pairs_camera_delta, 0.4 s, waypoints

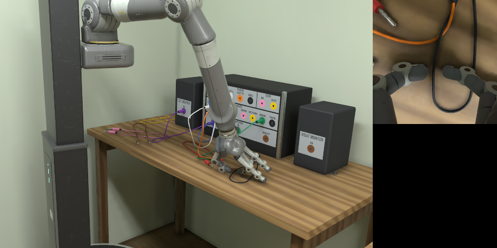R 184 186 1577, 20 84 51, 89 6 -45, 21, tips 0 -23 156, 30 125 157, 0 22 160, -30 123 158. Camera 599, 3 -96 -27

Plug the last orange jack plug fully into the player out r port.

position x=+1 y=+2 z=+0 rotation rx=-0.1 ry=+0.1 rz=-0.3 grip=-10 thumb thumb_x=+0 thumb_y=+4 thumb_z=+2 index index_x=+0 index_y=+0 index_z=+0 middle middle_x=+0 middle_y=-7 middle_z=+0 ring ring_x=+0 ring_y=+2 ring_z=-1
